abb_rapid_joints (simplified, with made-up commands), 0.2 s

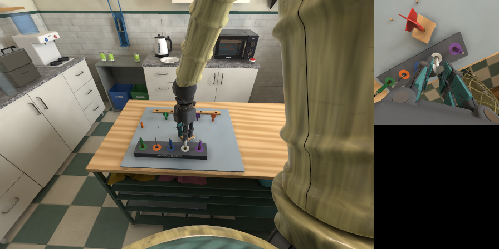R joints 154 1 1 125 -3 -29 73, 594 -216 144, -1 0 -100, -94 -35 1, 23. Torso joints 678. Base. Head -23 41. Camera 128 -33 635, 70 -29 -66, -38 -92 0
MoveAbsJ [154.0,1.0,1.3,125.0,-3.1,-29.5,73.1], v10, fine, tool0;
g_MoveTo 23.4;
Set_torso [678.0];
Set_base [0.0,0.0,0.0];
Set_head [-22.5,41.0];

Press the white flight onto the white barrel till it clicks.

MoveAbsJ [154.5,0.9,1.3,124.9,-3.0,-30.1,73.1], v30, fine, tool0;
g_MoveTo 0.3;
